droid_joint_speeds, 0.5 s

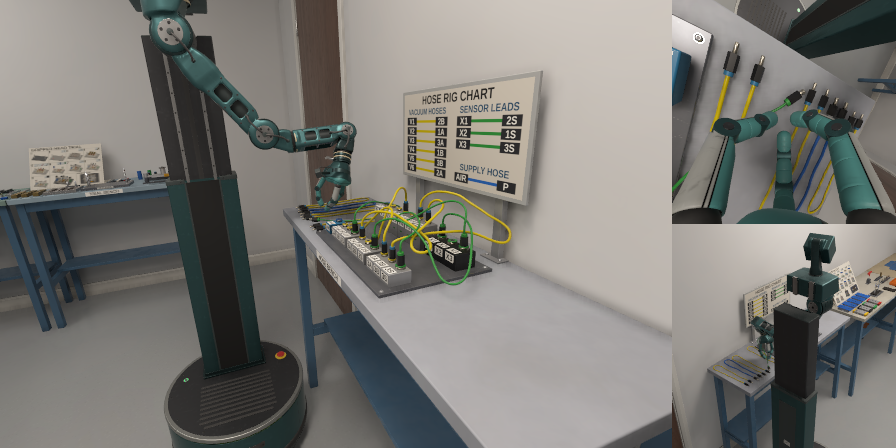R joints -86 32 62 -26 -110 -101, 110 393 944, -29 -30 -91, -96 13 27, 19, tips 0 -18 153, 15 9 153, -15 9 153. Torso joints 828. Base. Camera 1209 68 1230, -91 29 -30, 32 94 -6

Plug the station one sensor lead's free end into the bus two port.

[-0.08, 0.13, -0.58, 0.01, 0.20, 0.07, 0.88, 0.000, 0.000, 0.000, 0.000, 0.000, 0.000, 0.000, 0.000, 0.000, 0.000, 0.000, 0.000, 0.000]
